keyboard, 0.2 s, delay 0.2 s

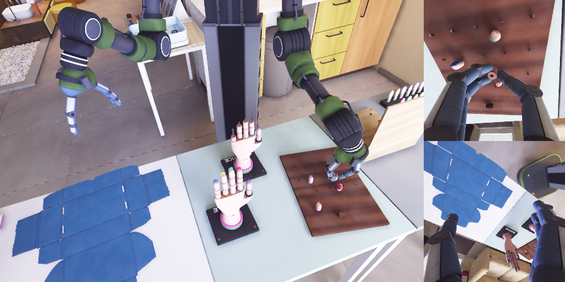R -377 439 576, 0 100 1, 57 0 82, 126, tips 0 -75 146, 12 74 147, -12 74 147. L 353 742 532, -12 99 2, 99 12 -12, 6, tips 0 11 144, 12 -11 146, -12 -11 147. Base. Camera 792, -7 71 70, 100 10 0

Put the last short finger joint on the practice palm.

L> a37 r28 s4 e5 x6 middle 0 1 0
